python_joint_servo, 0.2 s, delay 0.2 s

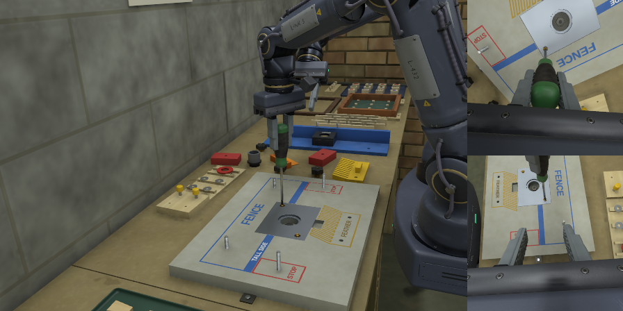R joints 3 16 12 101 22 62 88, 430 -76 232, 0 67 -74, 100 0 -1, 48. L joints -22 24 3 97 -21 70 1, 428 93 187, -1 0 -100, 56 83 0, 29. Torso joints 521. Base. Camera 140 957 503, 40 -85 -35, -91 -41 -6
right.servo_j([0.056, 0.283, 0.201, 1.765, 0.378, 1.076, 1.535])
right.gripper.move(0.048)
left.servo_j([-0.390, 0.419, 0.058, 1.687, -0.363, 1.222, 0.011])
left.gripper.move(0.029)
torso.move(0.521)
base.move(0.000, 0.000, 0.000)

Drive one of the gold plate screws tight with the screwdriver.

right.servo_j([0.056, 0.283, 0.201, 1.764, 0.377, 1.077, 1.536])
left.servo_j([-0.268, 0.428, 0.220, 1.698, -0.435, 1.232, -0.815])
left.gripper.move(0.000)
